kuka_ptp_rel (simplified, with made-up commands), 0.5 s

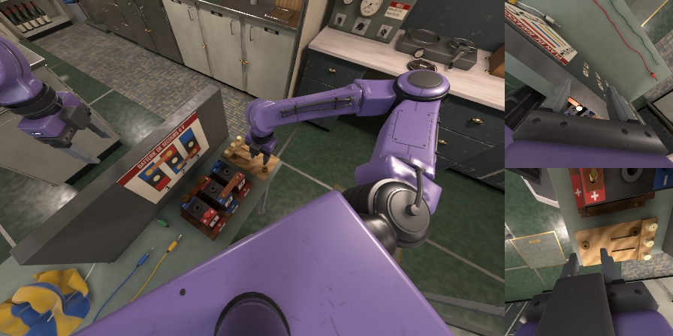R joints 102 63 69 129 -63 -94 -26, 386 -207 132, -1 0 -100, 87 49 -1, 42. L joints 116 47 81 97 -30 -120 -27, 502 198 324, 0 0 -100, 88 -48 0, 66. Torso joints 820. Base. Head -27 62. Camera 107 -30 667, 42 -22 -88, -46 -89 0

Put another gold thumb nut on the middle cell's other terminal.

R: PTP_REL {A1 -7.35, A2 0.93, A3 -3.82, A4 -2.81, A5 -12.21, A6 9.05, A7 -11.93}
L: PTP_REL {A1 0.10, A2 -0.02, A3 -0.01, A4 0.08, A5 0.08, A6 -0.04, A7 0.13}
